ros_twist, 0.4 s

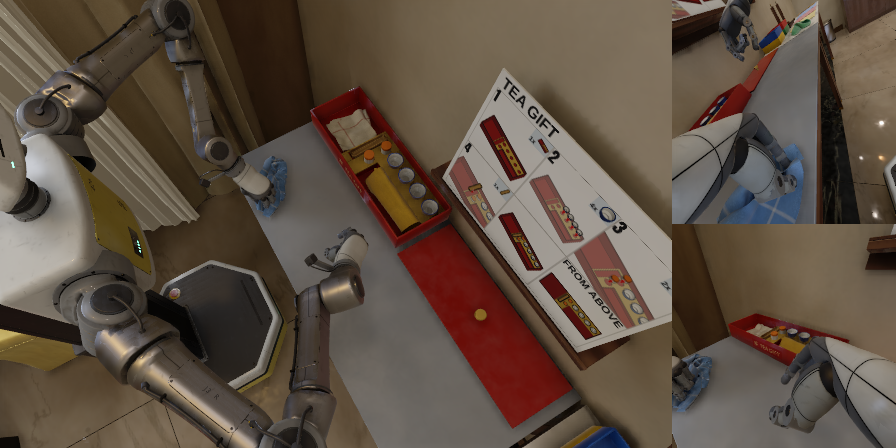R 531 -197 153, -20 54 -82, 94 35 0, 21, tips 14 24 134, 16 77 135, 7 47 80, -11 44 72. L 418 76 23, 0 0 -100, -55 84 0, 4, tips 16 -34 134, 17 -61 136, 7 -47 80, -11 -43 71. Base. Camera 405 -563 1169, 14 37 -92, 87 -48 -6

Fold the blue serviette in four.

right_twist: {linear: {x: 0.000, y: 0.000, z: 0.000}, angular: {x: 0.00, y: 0.00, z: 0.00}}
right_gripper: {position: 0.021}
right_thumb: {thumb_x: 0.000, thumb_y: 0.000, thumb_z: 0.000}
right_index: {index_x: 0.000, index_y: 0.000, index_z: 0.000}
right_middle: {middle_x: 0.000, middle_y: 0.000, middle_z: 0.000}
right_ring: {ring_x: 0.000, ring_y: 0.000, ring_z: 0.000}
left_twist: {linear: {x: 0.000, y: 0.000, z: 0.000}, angular: {x: 0.00, y: 0.00, z: 0.00}}
left_gripper: {position: 0.000}
left_thumb: {thumb_x: 0.002, thumb_y: -0.014, thumb_z: 0.000}
left_index: {index_x: 0.002, index_y: 0.017, index_z: -0.004}
left_middle: {middle_x: 0.000, middle_y: 0.000, middle_z: 0.000}
left_ring: {ring_x: 0.000, ring_y: 0.000, ring_z: 0.000}
cmd_vel: {linear: {x: 0.000, y: 0.000}, angular: {z: 0.000}}
